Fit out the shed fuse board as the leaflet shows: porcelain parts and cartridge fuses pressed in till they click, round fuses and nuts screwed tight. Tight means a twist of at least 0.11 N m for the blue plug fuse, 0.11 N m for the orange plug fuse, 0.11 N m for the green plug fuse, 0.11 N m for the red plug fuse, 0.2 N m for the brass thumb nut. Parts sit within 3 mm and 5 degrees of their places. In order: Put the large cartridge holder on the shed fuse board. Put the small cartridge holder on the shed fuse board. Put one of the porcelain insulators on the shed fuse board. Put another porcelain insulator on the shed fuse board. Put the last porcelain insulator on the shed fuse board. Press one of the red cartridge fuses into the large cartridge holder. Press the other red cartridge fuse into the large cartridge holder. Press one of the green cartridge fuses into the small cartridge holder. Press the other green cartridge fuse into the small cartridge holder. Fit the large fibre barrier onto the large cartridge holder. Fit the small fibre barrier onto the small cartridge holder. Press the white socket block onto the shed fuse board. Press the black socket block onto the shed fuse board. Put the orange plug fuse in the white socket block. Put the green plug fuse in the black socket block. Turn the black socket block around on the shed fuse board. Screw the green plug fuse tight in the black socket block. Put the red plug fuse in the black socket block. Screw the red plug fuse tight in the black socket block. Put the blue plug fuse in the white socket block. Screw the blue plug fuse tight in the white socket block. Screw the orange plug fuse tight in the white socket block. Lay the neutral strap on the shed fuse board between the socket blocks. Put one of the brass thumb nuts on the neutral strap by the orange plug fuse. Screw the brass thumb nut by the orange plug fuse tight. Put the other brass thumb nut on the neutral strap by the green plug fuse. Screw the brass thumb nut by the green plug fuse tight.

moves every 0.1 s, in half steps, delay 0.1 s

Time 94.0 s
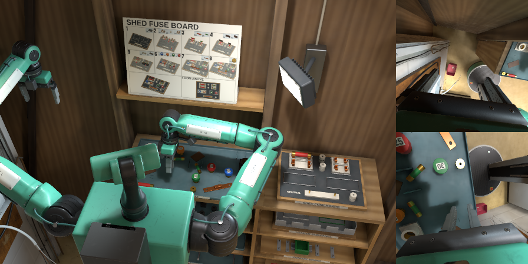C544 R465827534495596474482473405025e558781525 L350764566501600500599499486110e309746491

R409518478496500501500
R432530481497502503500
R457534486
R477532492499500501500
R491518494
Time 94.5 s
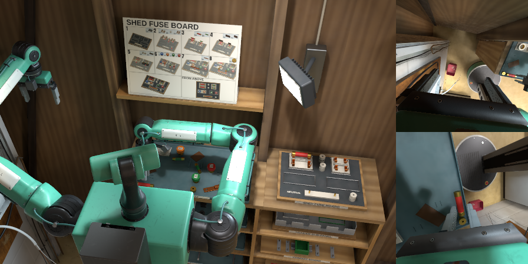C544 R443833529495595470481470406025e538785532 L350764566501600500599499486110e309747492

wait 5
R503500497
hold
hold
hold
R503508497
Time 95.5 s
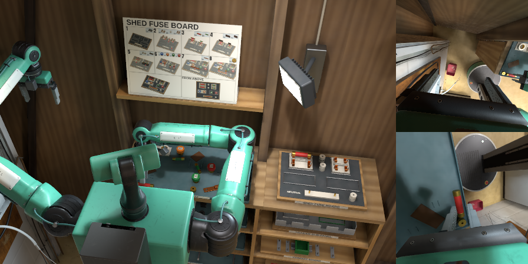C544 R442836528494595470482469407025e537787532 L350764566501600500599499486110e309747491

R503520497
R501530496500502500500
R501532496
R501526496
R503518497
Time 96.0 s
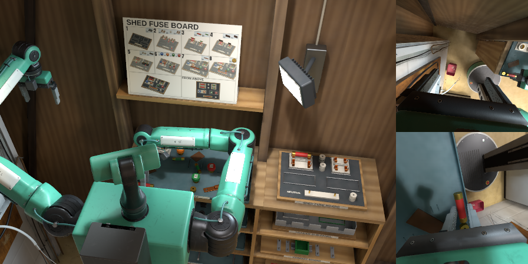C544 R442842528494595470481469407025e537790532 L350764566501600500599499486110e309747491

hold
R501502499
R500500497500500500475
hold
hold
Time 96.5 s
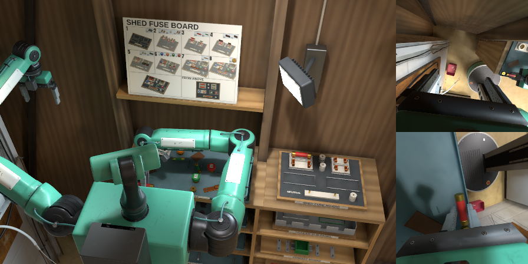C544 R442844528494595470481469407020e537791532 L350764566501600500599499486110e309747491

R501500499
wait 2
R501484499
R503470497
R506454497501500501500
R514446500503500500500
